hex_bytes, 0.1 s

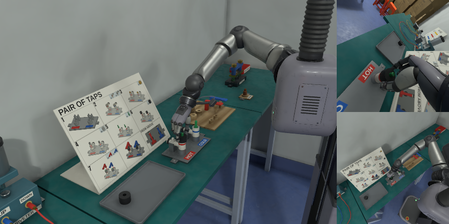R 36 556 944, -1 100 3, -62 2 -79, 26, tips 13 13 105, 13 64 105, 6 38 59, -9 35 53. Base. Camera 639, -1 43 90, 100 3 0

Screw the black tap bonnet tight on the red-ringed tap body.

800800800800800800C407C182D7FA8327DC7FA800800800800800800800800800
